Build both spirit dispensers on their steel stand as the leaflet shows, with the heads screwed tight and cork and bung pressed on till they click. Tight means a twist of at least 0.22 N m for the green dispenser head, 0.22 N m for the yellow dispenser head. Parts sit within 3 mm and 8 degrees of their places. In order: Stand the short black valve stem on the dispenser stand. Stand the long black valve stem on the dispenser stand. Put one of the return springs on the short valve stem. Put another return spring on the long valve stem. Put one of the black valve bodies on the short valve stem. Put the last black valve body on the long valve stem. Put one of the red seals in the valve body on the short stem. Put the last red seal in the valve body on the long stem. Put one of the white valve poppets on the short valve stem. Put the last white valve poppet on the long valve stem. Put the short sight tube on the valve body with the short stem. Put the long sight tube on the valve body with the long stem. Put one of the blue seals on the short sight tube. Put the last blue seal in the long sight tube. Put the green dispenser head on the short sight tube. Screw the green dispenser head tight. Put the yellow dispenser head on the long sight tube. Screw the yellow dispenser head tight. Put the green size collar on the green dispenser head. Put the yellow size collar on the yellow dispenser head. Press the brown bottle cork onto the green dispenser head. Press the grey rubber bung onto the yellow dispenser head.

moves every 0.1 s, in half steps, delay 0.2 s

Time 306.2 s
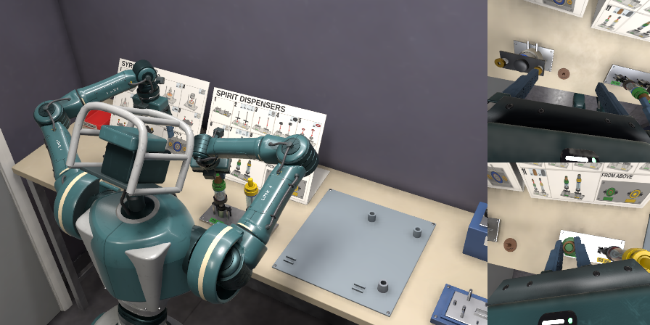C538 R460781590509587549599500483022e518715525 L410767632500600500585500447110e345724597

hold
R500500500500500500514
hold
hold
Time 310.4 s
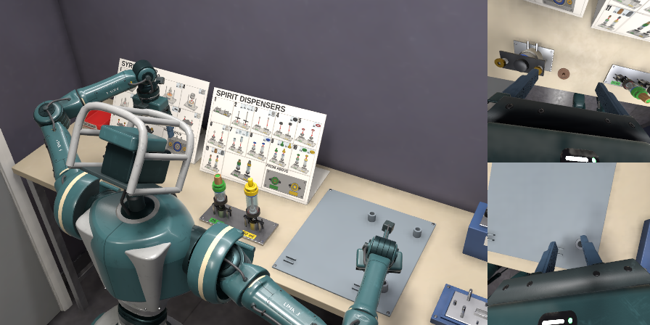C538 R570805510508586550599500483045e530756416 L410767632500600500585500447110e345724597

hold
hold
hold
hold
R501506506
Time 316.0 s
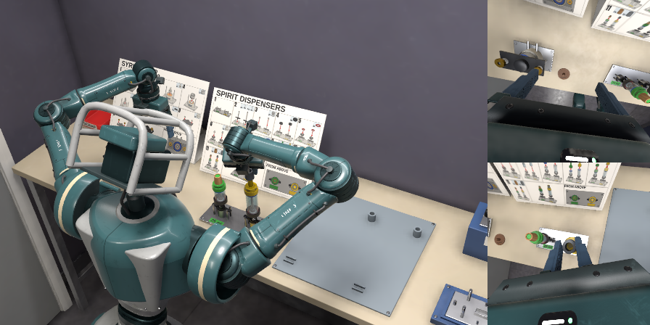C538 R485764574509587549599499484024e538711497 L410767632500600500585500447110e345724597

R500512500
R500514500
R500516500
R500518500500500500497e500500502
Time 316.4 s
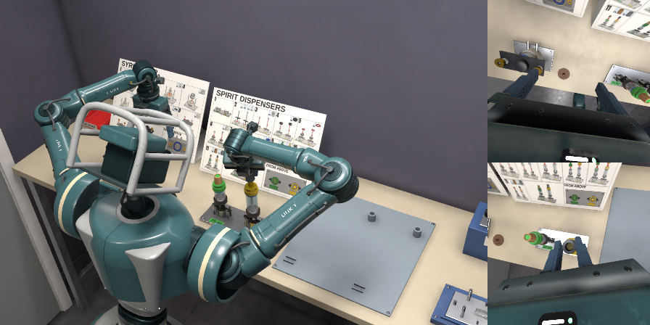C538 R485766574509587549599499483025e538712498 L410767632500600500585500447110e345724597

R500516500
R500516498
R500514500
R500512500
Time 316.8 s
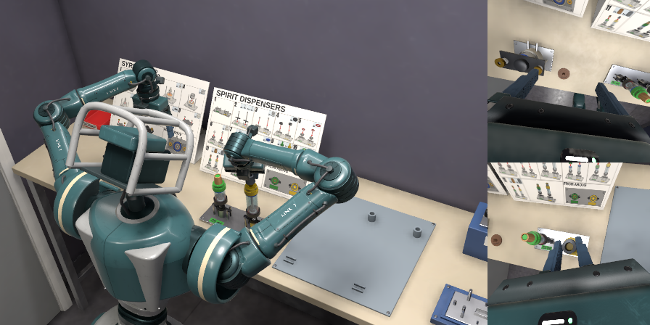C538 R485769574509586550599499483026e538713498 L410766632500600500585500447110e345724597

R500512500
hold
hold
R500512498498500500490
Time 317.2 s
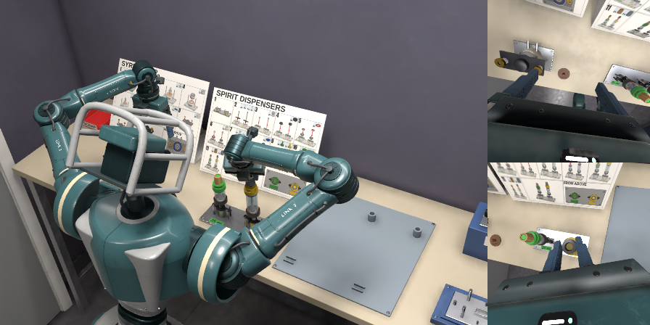C538 R485770574509586550599499483026e538713499 L410767632500600500585500447110e345724597

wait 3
R500514500
R500518500
R500524500
R500530498
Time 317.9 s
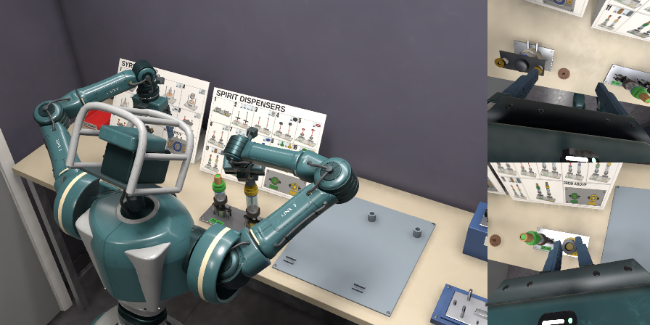C538 R485770574510586551599499483026e538713499 L410767632500600500585500447110e345724597

R502536498
R502530500
R500532498
hold
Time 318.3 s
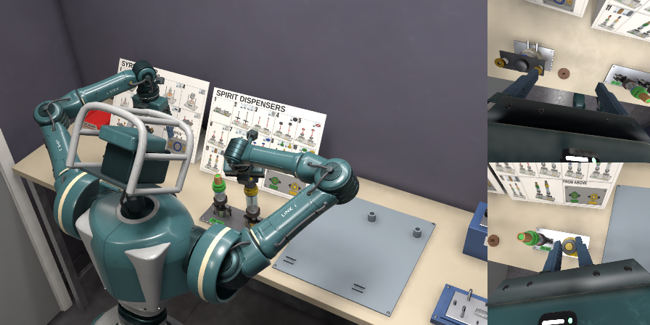C538 R485772574510585551599499483026e538714499 L410767632500600500585500447110e345724597

hold
R502518498
R502506498
R502496500
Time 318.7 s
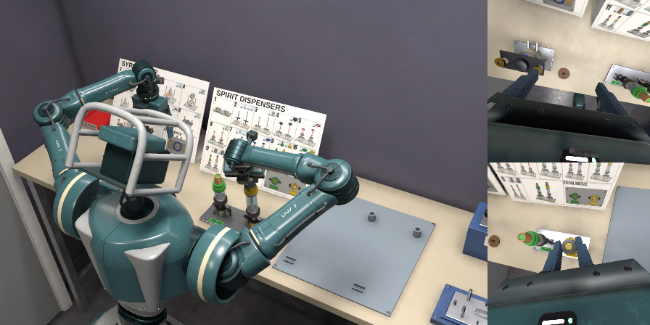C538 R485772574510585552599499483026e538714499 L410766632500600500585500447110e345724597

R500490500
R500488500
R500494500500500500500
hold
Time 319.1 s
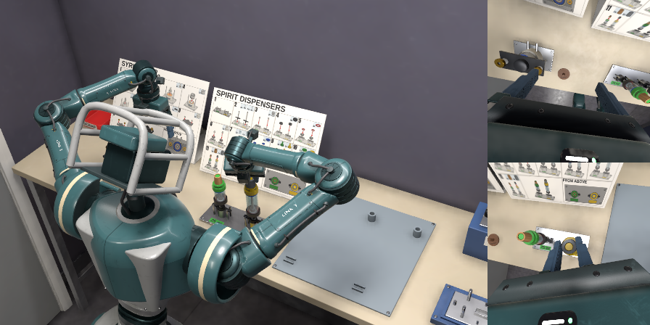C538 R485771574509587549599499483026e538714499 L410767632500600500585500447110e345724597

hold
R500504500
R500508498
R500508498
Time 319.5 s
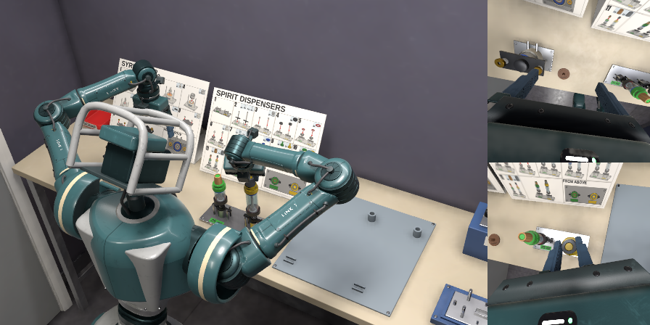C538 R485771574509587549599499483026e538714499 L410766632500600500585500447110e345724597

hold
R500500500
hold
R500500500500500500513
hold
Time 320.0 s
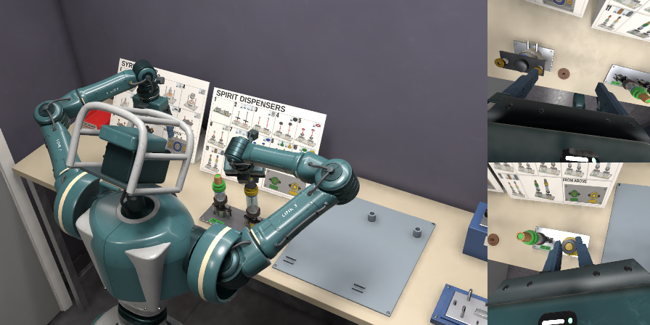C538 R485772574509586549599499483026e538714499 L410767632500600500585500447110e345724597

hold
hold
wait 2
R500488500
R500472500
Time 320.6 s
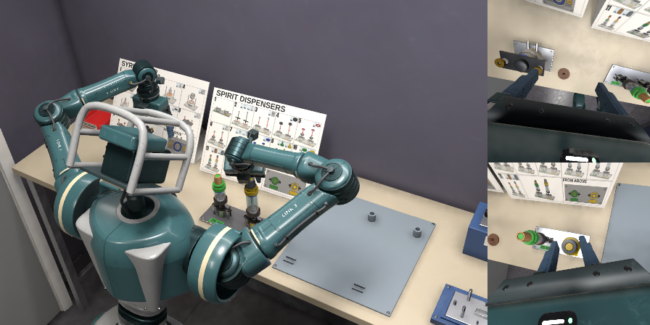C538 R485772574509586549599499483039e538714499 L410767632500600500585500447110e345724597

R500454500e492478488
R500440500500500500525e491472486
R500424502e491472486
R500416502500500502535e489472485
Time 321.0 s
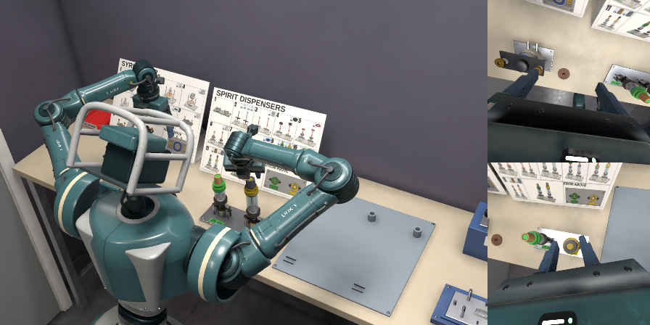C538 R486766574509586549599499483039e538712498 L410767632500600500585500447110e345724597

R500416500
R500420500500500500519
R500442500500500498500
R500466500
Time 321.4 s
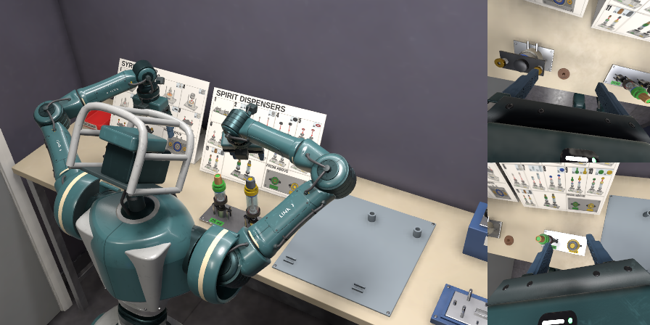C538 R485749574508587549599500484069e535706494 L410767632500600500585500447110e345724597

R500484502
hold
R500500500
hold
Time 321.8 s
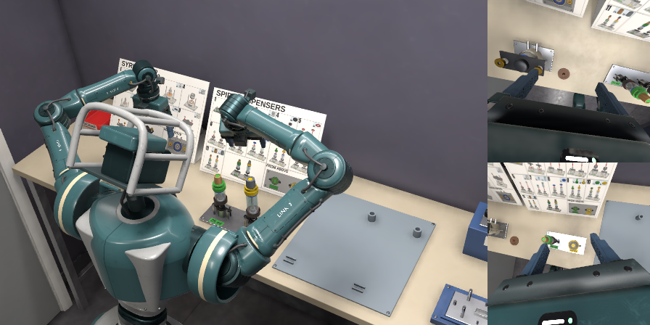C538 R485739574509586549599500484079e533703494 L410767632500600500585500447110e345724597

hold
hold
hold
hold
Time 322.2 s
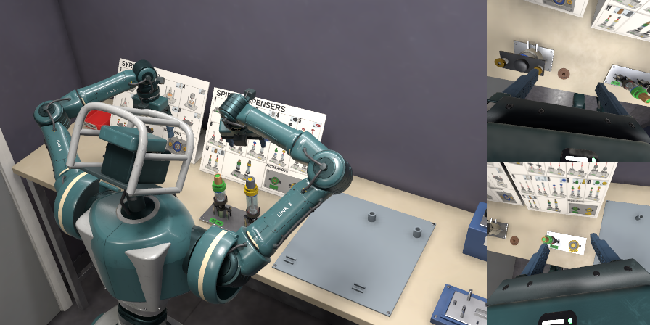C538 R485739574509586550599499484079e533703494 L410767632500600500585500447110e345724597

hold
hold
hold
hold
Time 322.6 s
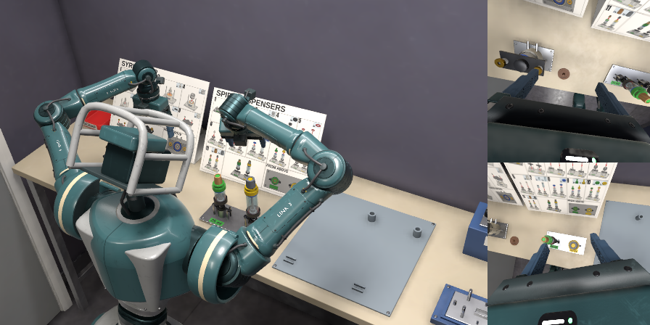C538 R485739574509586550599499484079e533703494 L410767632500600500585500447110e345724597

done
